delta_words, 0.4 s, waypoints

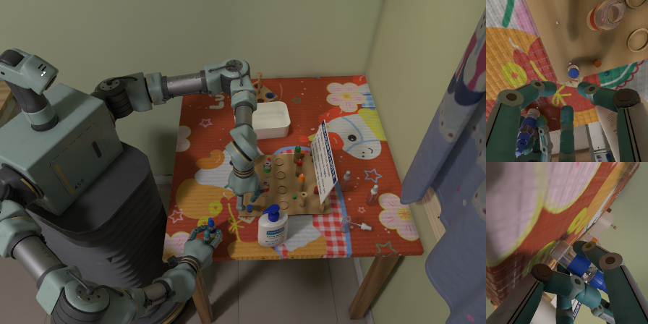R -132 1077 603, 29 41 87, 11 -91 39, 29, tips 0 28 102, 19 6 151, -18 4 150. L -25 1021 685, 0 100 0, 97 0 23, 31, tips 0 24 147, 21 -12 147, -20 -12 146. Base. Camera 1102, -2 77 64, 100 3 0

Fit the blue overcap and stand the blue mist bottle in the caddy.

R down 1 close 15t500500500i481494492m518497493 L right 14 down 21 away 9 ccw 5 open 1t500499499i500500500m500500500 B500500500
